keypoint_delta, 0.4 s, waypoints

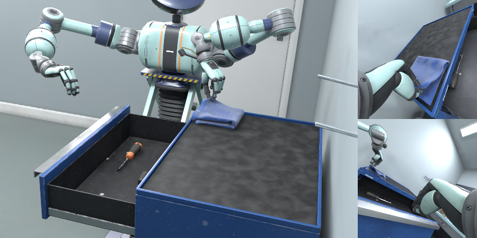R -352 552 1573, 52 71 -47, 52 -70 -48, 0, tips 15 41 124, 22 51 126, 4 50 125, -12 51 122. L 151 558 1602, 2 100 -2, -62 2 79, 0, tips 16 -38 122, 16 -56 124, 7 -45 63, -10 -43 55. Camera 779, 2 38 93, 100 -6 0

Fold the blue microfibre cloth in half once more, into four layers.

R500500500t500504499i499497498m500500499r500501500 L500500500488501516512500485t500518502i499483502m499501509r500501508
